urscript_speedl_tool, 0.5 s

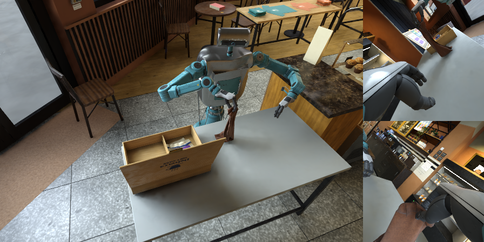R 299 865 969, 39 86 -32, 67 -51 -55, 3, tips 14 34 125, 17 52 126, 4 51 126. L 650 1030 1090, -21 95 -22, 66 31 69, 45, tips 15 -17 124, 21 -77 125, 4 -77 125. Base. Camera 1162, -1 70 71, 100 2 0

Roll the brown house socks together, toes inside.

speedl(in_tool([0.072, 0.014, 0.117, -0.04, 0.22, -0.36]), a=5) # right
rq_move(255) # right
set_thumb([0.000, 0.000, 0.000]) # right
set_index([0.000, 0.000, 0.000]) # right
set_middle([0.000, 0.000, 0.000]) # right
speedl(in_tool([0.000, 0.000, 0.000, 0.00, 0.00, 0.00]), a=5) # left
rq_move(135) # left
set_thumb([0.000, 0.000, 0.000]) # left
set_index([0.000, 0.000, 0.000]) # left
set_middle([0.000, 0.000, 0.000]) # left
set_base([0.000, 0.000, 0.000])
